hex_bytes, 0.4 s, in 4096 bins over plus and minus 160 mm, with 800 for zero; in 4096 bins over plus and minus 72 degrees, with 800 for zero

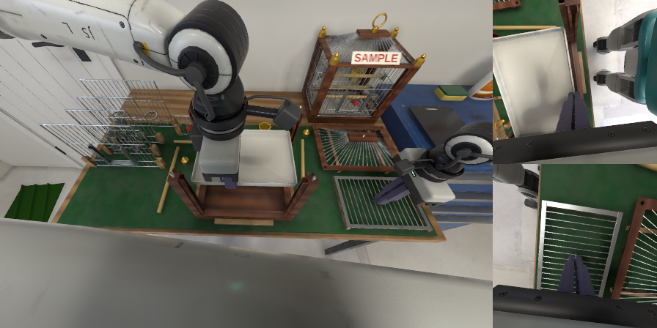R 403 504 201, 0 100 0, 3 0 100, 5. L -33 341 176, 0 100 -1, -2 -1 -100, 2. Base. Head 7 57. Camera 1349, 0 84 54, 100 0 0

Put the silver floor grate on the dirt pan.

7FD7FF806800800800FFF7FB7E9C0D7BA7FE801FF3800800800800800
